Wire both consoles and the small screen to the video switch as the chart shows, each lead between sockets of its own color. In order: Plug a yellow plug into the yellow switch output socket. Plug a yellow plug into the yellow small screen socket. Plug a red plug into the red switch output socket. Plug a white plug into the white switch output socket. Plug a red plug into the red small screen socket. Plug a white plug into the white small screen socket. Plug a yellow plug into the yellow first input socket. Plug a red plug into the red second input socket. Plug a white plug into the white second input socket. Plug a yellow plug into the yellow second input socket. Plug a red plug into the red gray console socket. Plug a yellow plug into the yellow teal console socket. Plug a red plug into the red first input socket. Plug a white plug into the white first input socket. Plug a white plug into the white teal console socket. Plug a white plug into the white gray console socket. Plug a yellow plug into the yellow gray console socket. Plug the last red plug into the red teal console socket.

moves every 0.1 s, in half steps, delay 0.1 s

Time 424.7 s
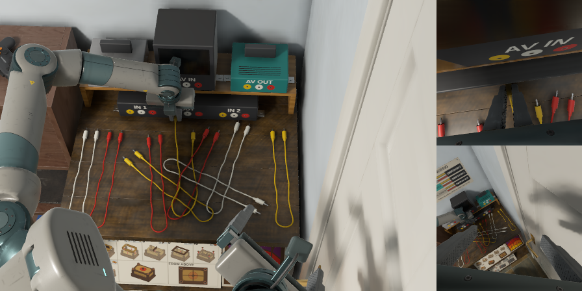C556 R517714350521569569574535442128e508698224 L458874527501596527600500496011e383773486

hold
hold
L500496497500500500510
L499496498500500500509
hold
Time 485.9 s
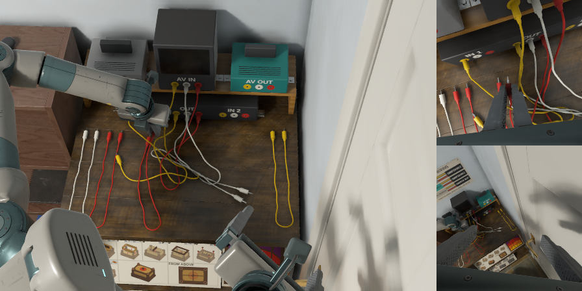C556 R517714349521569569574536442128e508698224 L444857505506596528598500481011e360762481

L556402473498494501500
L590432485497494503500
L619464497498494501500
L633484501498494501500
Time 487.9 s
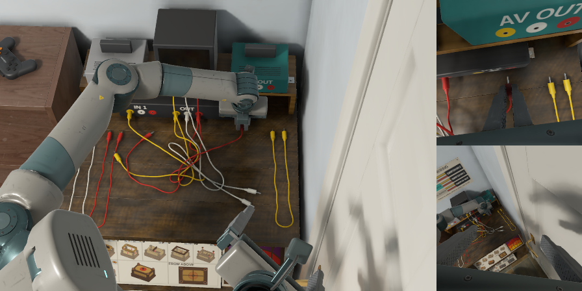C556 R517714349521569569573536442128e508699224 L508873519500597526600501496011e431779478

L502498511
L499498508
L498498507
L499498508
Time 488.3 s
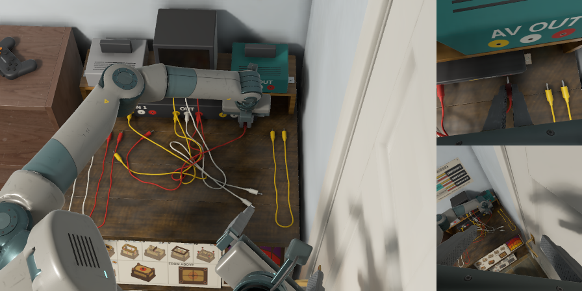C556 R517714349521569569574536442128e508699224 L510874521501596526600500496011e434780477

L499498511
L498498513
hold
hold
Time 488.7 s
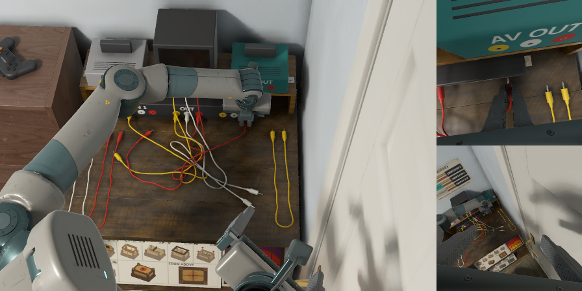C556 R517714349521569569574536442128e508699224 L510874523500597526600501496011e434781476

hold
hold
L499500514502500499500
L498498523
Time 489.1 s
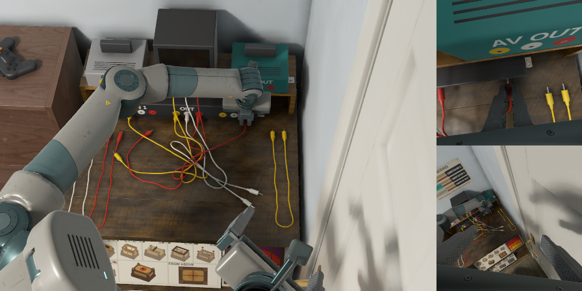C556 R517714349521569569574536442128e508699224 L510874523500597526600501496011e435781476

L499498530
L499498530
hold
hold
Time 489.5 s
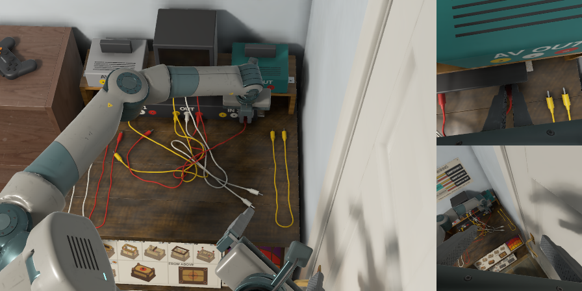C556 R517714349521569570573536442128e508699224 L510874525500597525600501496011e436782475

L499498508
L499498498
L499498496
hold
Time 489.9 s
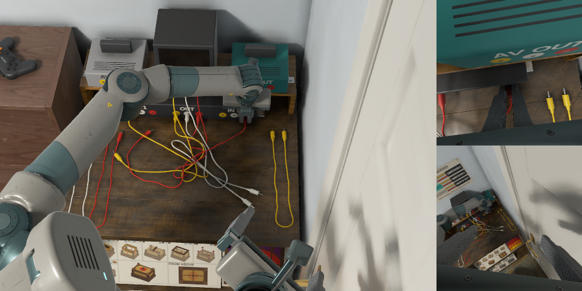C556 R517714349521569569574536442128e508699224 L510874525501597526600501496011e435781476

hold
hold
hold
hold
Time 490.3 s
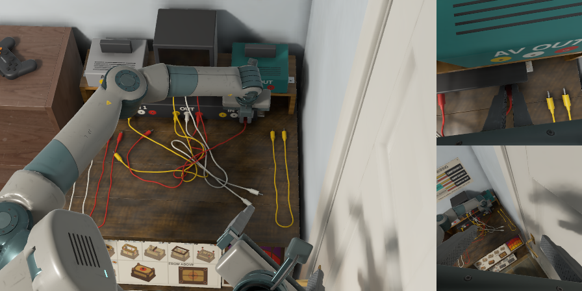C556 R517714349521569569574536442128e508699224 L510874525501596527600500496011e435781476

L499498498500500500510
L497498500500500500509
hold
L497498500
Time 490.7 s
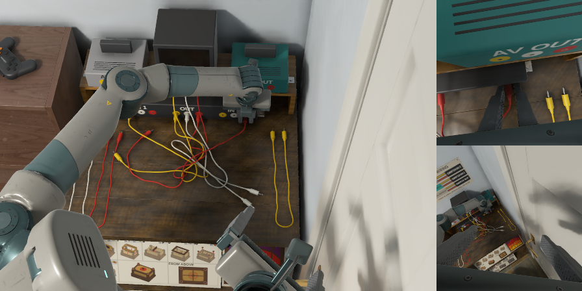C556 R517714349521569569573536442128e508699224 L510874525501596527600500496020e435781476

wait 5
L497498500
hold
L496498501
hold
hold
hold
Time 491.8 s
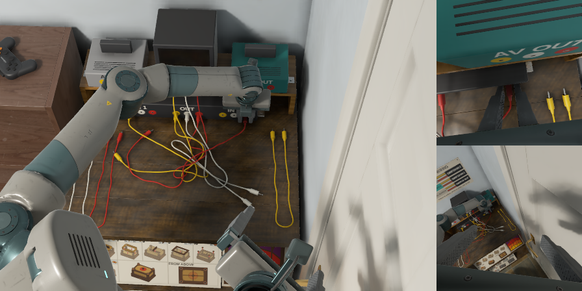C556 R517714349521569569574536442128e508699224 L510874526501596527600500496020e435781476

L498476491
L497450484499496498500
L496418477492482499500
Re503496503 L496396471485464497500e507440499
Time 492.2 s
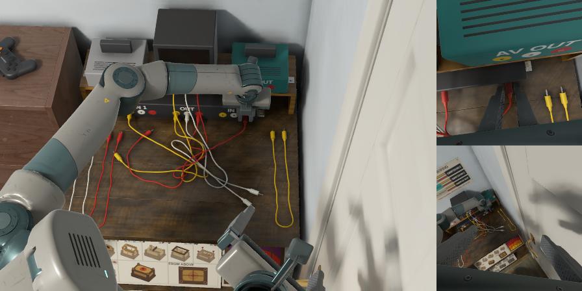C556 R517714349521569569574536442128e508699224 L509868524500597526600500499020e433777477

L496376461476446497500
L496364450471432494500
L493380424467424492500
L487408400465420488500
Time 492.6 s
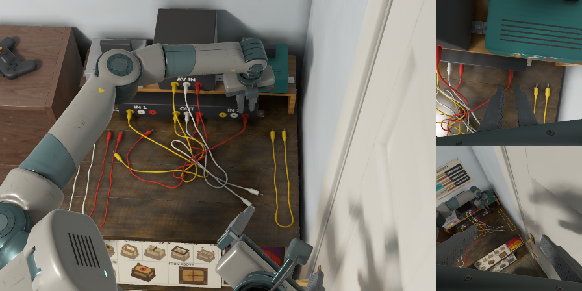C556 R517714349521569569573536442128e508699224 L509850518497599513596499528020e434768477

L483446377467420483500
L482470370470420481500
L494480386472420477500
L508484411475420474500
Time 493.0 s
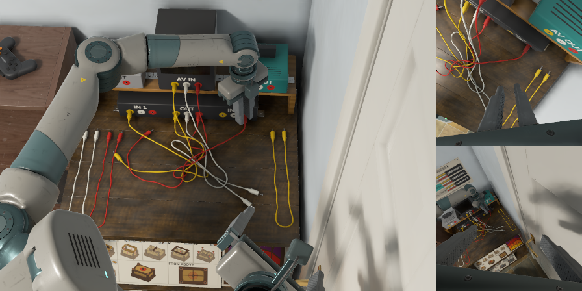C556 R517714349521569569574536442128e508699224 L508841499505600496574499567020e424762481

L520510435479430476500
L528538450484444479500
L524556463490464485500
L516554473e498530501
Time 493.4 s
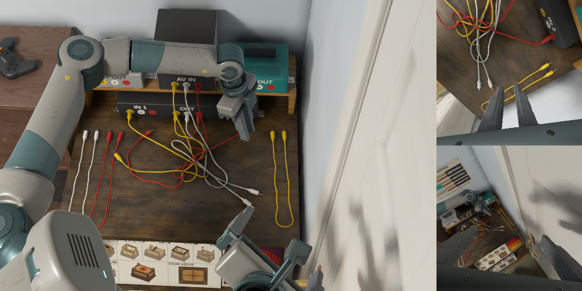C556 R517714349521569569574536442128e508699224 L511843488521597491543499590020e414764483

L507536483e503518500
Le504508499
hold
hold
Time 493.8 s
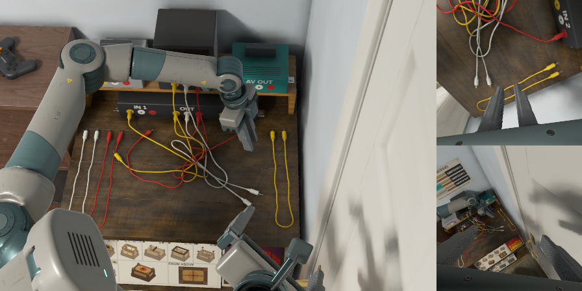C556 R517714349521569569573536442128e508698224 L513849485524597490538500592020e413768484

hold
hold
L496514490
L496530477
L490548455500502500500
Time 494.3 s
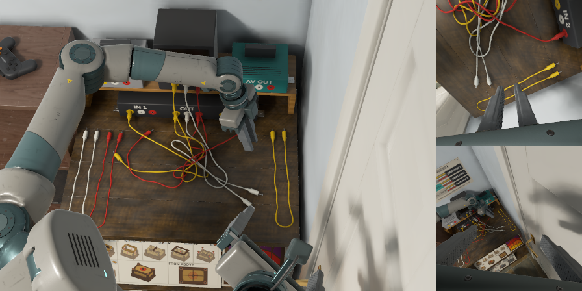C556 R517714349521569569574536442128e508699224 L513849485524597490538500592020e413768484

L487558440
L484558432
L482554434499502498500
L484540445
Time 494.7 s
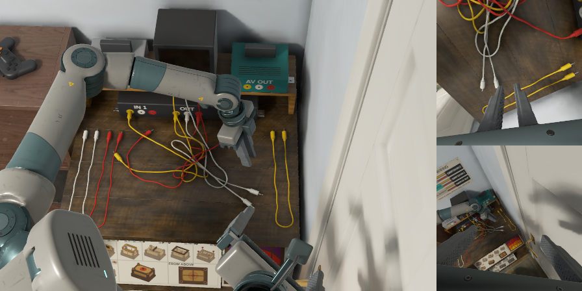C556 R517714349521569569574536442128e508699224 L511860475524597490539500592020e412773484

L487530458
L492518475
hold
hold
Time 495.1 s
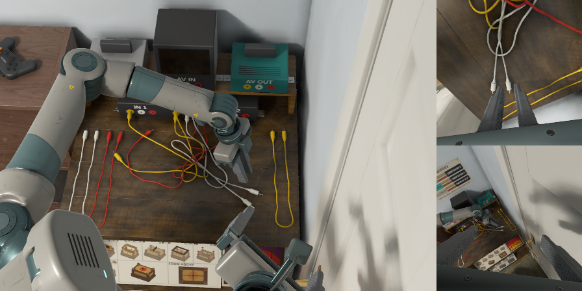C556 R517714349521569569574536442128e508699224 L509865469524597490540500592020e412775484

hold
hold
L512512492500502500500
L524530487e535516491
L531552484e545528488
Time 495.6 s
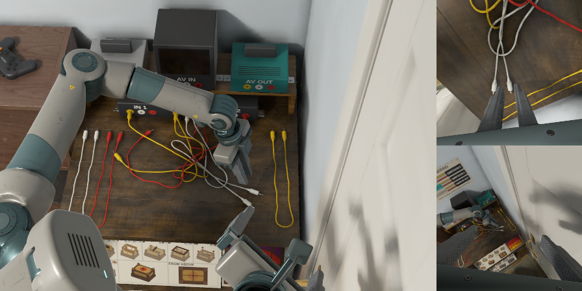C556 R517714349521569569574536442128e508699224 L509865469524597489540500592020e412776484

L529564485
L519564489
L509552492
L500532497
